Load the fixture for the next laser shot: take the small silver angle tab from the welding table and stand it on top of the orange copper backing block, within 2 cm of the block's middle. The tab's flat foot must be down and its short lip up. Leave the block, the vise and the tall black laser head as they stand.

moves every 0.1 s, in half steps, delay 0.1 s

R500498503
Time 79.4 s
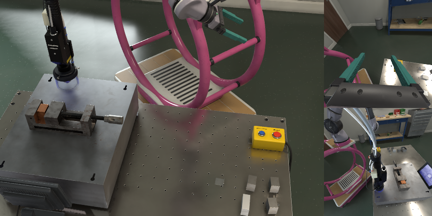C544 R567708562582554516505522403080e519580579

R500508494501504501500
R499524483504510504500
R500542470510516506500
R499556459512522508500
R499568451515526510500
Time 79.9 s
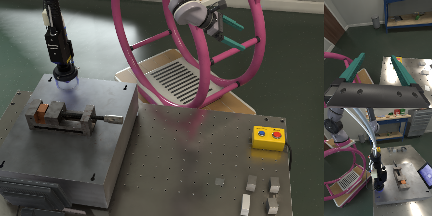C544 R567714557582556512496528404080e520583575

R495576445515530513500
R497580441515532516500
R494582441514534518492
R495580442514536518500
R494578444511536518482
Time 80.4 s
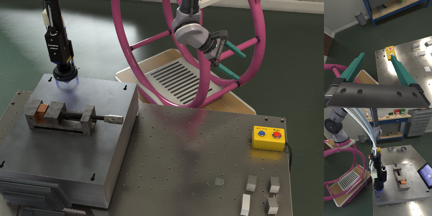C544 R566737540575566497463539416075e526600560

R493576445510534519500
R493576445510534519490
R493574445508536521500
R494572447505536521490
R491570447503536521500
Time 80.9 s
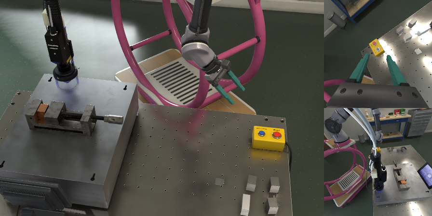C544 R564756527562577484436538433043e535610553

R491570447503536521491
R490568448503536521500
R490566448500536521495e562552488
R489564450498536520500
R489564450496536520500
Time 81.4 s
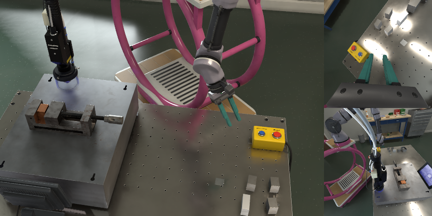C544 R561775512540587470413526459028e550623548

R489562450494536519500
R489560450491536519500
R487556451490538518500
R489554452490538518500
R486552453490538515500e594586527
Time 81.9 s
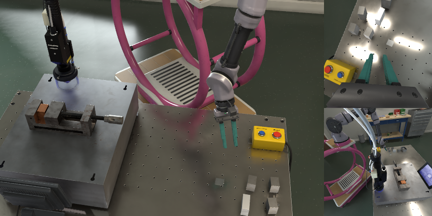C544 R558792499514589457401510489028e570641548

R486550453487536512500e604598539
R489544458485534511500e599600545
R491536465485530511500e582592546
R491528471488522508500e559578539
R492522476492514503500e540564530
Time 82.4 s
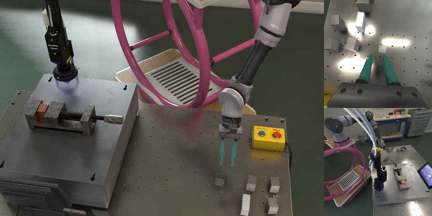C544 R555805488491585448402501518028e591664556

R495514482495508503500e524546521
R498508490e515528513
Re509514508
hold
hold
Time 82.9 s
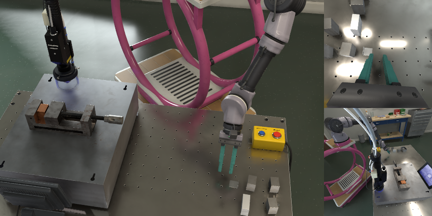C544 R554808485487583446403500523028e597674561

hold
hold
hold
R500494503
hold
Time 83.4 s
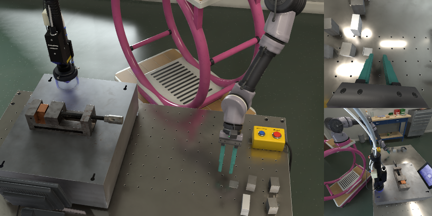C544 R554808485487583446403500522028e597674561

hold
R500496500500500500494
R509496492e506504505
R522494485499502499500e512510511
R534494477e513510512
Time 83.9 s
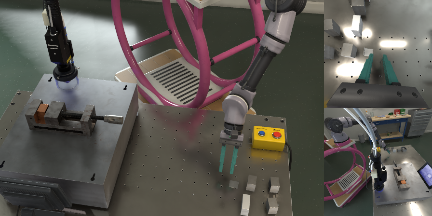C544 R555808484487583446403500522023e598674561

R537496471e510510509
R537504471499502501500e506518508
R531512477e503526508
R522520485500502500500e502532507
R511524494e500536508
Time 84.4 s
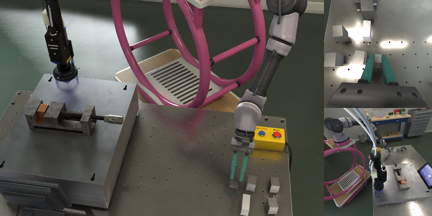C544 R564809477486583445403500524022e600678563

R504520498e502530510
R501512501
R501504501
hold
hold
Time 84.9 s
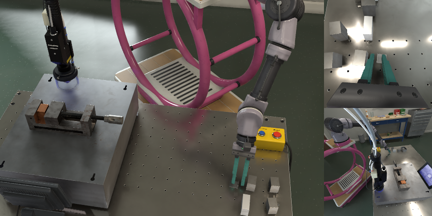C544 R565814476486583446403500525022e600684565

R499496501500500500478
hold
hold
hold
hold
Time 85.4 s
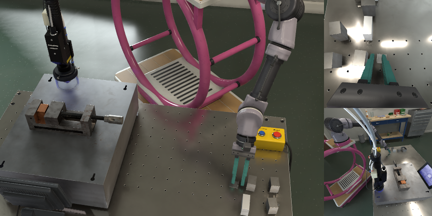C544 R565814476486583446403500525020e600684565

hold
hold
hold
R499480501
R495462503e519480509
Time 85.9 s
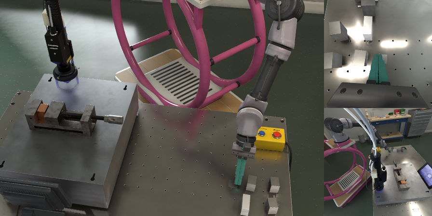C544 R565814476486583446403500525000e600684565

R489442503e522464509
R482428505e517444502
R466414508500508500500e505422491
R451406513500514500500e496408486
R439404515500518500500
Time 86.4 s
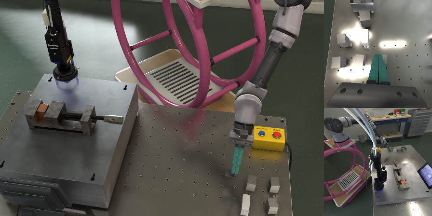C544 R559796477485583446404500528000e603672565

R433408515500518500500
R429414517500518500500
R424416516501520501500
R420418517501520501500
R419420519500520500500
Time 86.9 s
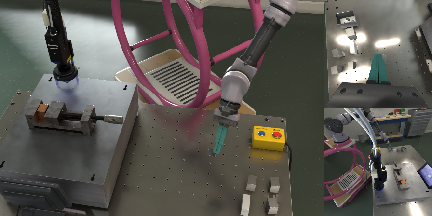C544 R541774481476583450410500544000e598649562

R415424521500522500500
R410428519501522501500
R408434520501522501500
R406438521500524500500
R404446524500524500500
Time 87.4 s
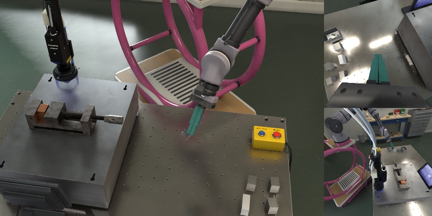C544 R518756486466583455420500560000e585629558

R401450524500524500500
R397456526501526501500
R395460525501526501500
R395468525500526500500
R391472526500526500500
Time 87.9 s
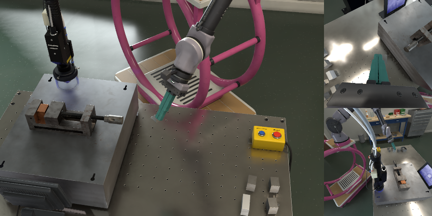C544 R491745492457583465436500577000e565616555

R391480526500526500500
R391484526500528500500
R391492526500528500500
R391494526500528500500
R391496526500530500500
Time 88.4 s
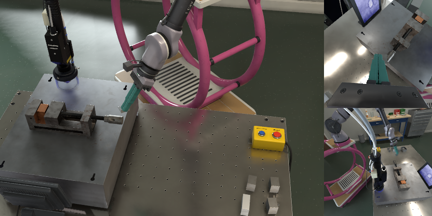C544 R462741498450583476457499590000e540611553

R390496528499530501500
R390500528499530501500
R393502528500530500500
R391504529500532500500
R393506528499532501500e397528513
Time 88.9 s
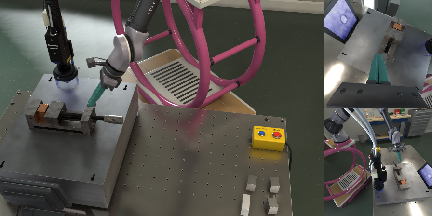C544 R433742505445583491483499599000e515613553

R393510528499532501500e392534519
R394512529499532501500e391538523
R409516524497528500500e406544521
R420516520497522500500e419542522
R441514515500512500500e443536516
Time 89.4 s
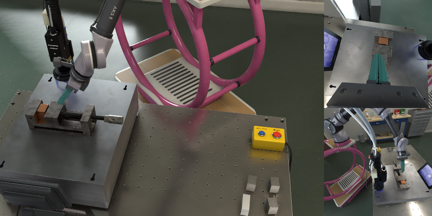C544 R407746512444583506511500599000e489622559

R457510512
R476506506499500501500
R486502504
R496498502
hold
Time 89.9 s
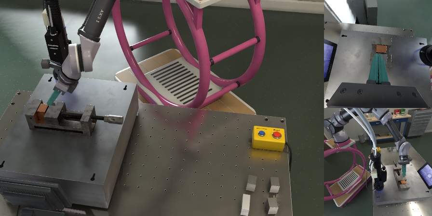C544 R398749514444583508515501599000e480628561

hold
hold
hold
hold
hold
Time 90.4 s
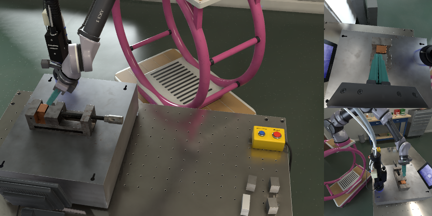C544 R398749514444582508515501599000e480628561

R504496501
hold
hold
hold
R483504504
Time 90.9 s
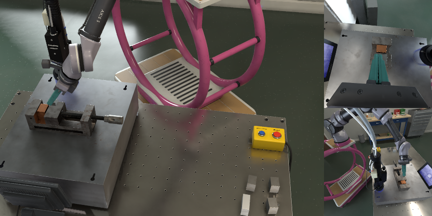C544 R398749513444582508514501599000e480628561

R466512505501500499500
R456520507
R461522505
R469522505
R479520503
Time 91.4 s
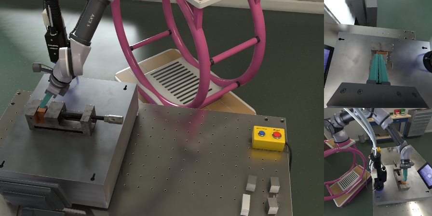C544 R390753514445583508515500599000e474634563

R487514502
R495508503
hold
hold
R500500503500500500528
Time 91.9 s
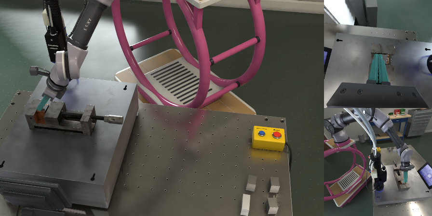C544 R387756514445583508515500599000e472638563

hold
hold
hold
hold
hold
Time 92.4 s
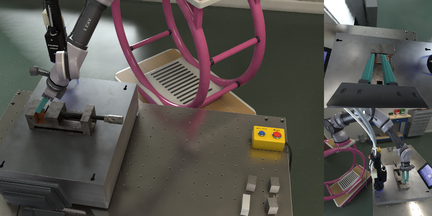C544 R387757514445583508515500599028e472639563

R503494503
R506482502
R510464501
R518440498
R527422497
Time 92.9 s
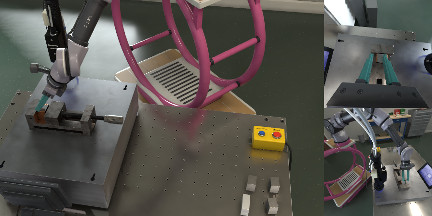C544 R389752514444583508515500599028e472636563

R535412497
R537416498
R532432497
R523452499
R511476502
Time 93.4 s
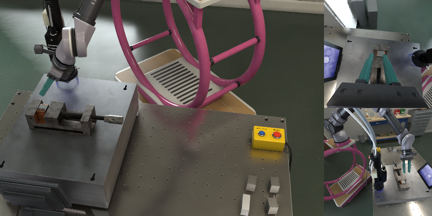C544 R397733513444583508514500599028e479618566

R506490502
hold
hold
hold
hold
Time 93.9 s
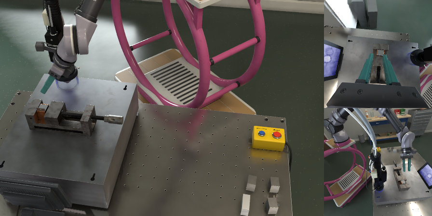C544 R398731513445583508515500599028e480616566

R497498503
hold
hold
hold
hold
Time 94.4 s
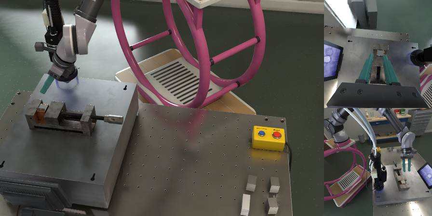C544 R398731513445583508515500599028e480616566

hold
hold
hold
hold
hold
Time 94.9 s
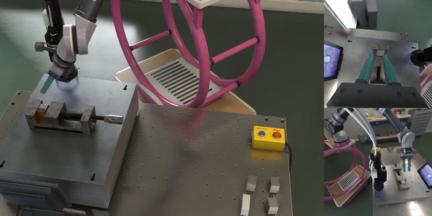C544 R398731513445583508515500599028e480616566

hold
hold
hold
hold
hold
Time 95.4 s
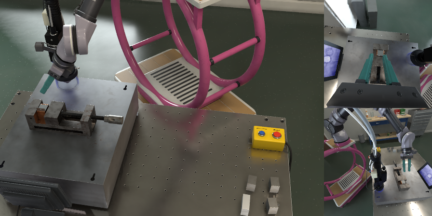C544 R398731513445583508515500599028e480616566

hold
hold
hold
hold
hold
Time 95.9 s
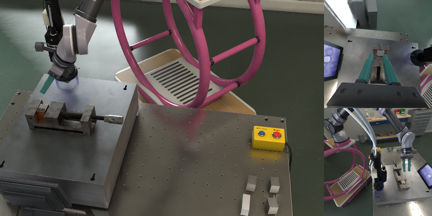C544 R398731513445583508515500599028e480616566

done
